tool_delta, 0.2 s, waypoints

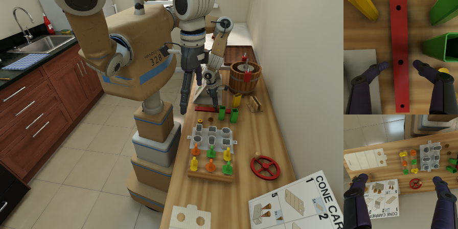R 40 307 446, 0 100 0, 39 0 92, 126, tips 0 -74 146, 0 74 147. L 235 721 902, 25 97 -5, -21 0 -98, 48, tips 0 32 146, 0 -32 146. Base. Camera 760, -4 65 76, 100 6 0

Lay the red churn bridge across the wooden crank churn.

R500499500500500500500i500500500 L494499522500501498488t500493499i500507500 B500500500
